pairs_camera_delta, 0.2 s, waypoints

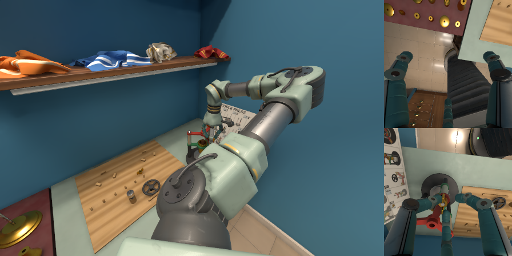R 98 51 678, 0 85 53, -94 18 -30, 33, tips 0 -22 145, 21 12 146, -26 9 147. L -424 272 148, 0 85 53, 10 -53 84, 142, tips 0 82 147, 71 -41 147, -71 -41 147. Base. Head -84 32. Camera 635, 0 -85 -53

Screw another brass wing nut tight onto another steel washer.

R: position x=-8 y=-25 z=-15 rotation rx=+0.1 ry=-2.7 rz=-2.0 grip=+9 thumb thumb_x=+0 thumb_y=+0 thumb_z=-2 index index_x=+3 index_y=+1 index_z=+0 middle middle_x=-11 middle_y=-3 middle_z=-1 | L: position x=+0 y=+0 z=+0 | base forward=+0 left=+0 turn_left=+0.0
